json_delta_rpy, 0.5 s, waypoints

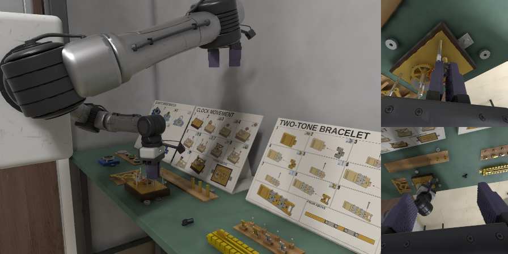R 606 22 452, 0 0 -100, 0 -100 0, 94. L 407 162 76, 0 0 -100, -76 -65 0, 8. Base. Camera -39 -776 424, 53 83 -17, 84 -54 -2

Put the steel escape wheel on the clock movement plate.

{"right": {"position": {"x": 0.1, "y": 0.1, "z": 0.1}}, "left": {"position": {"x": -0.1, "y": 0.0, "z": -4.5}, "grip": 0.25}}
